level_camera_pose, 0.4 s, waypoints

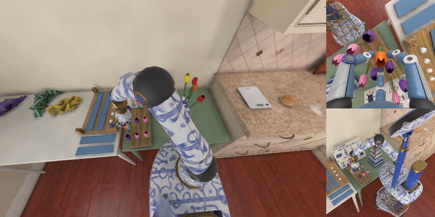R -236 641 306, -8 99 -15, -57 8 82, 29, tips 0 -23 146, 20 11 146, -19 10 146. Base. Camera 866, 0 82 57, 100 0 0
R441660327492599485443508582029t500500500i500500500m500500500 B500500500

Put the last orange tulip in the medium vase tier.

R441655327492599485443508582014t500507497i491495496m508496496
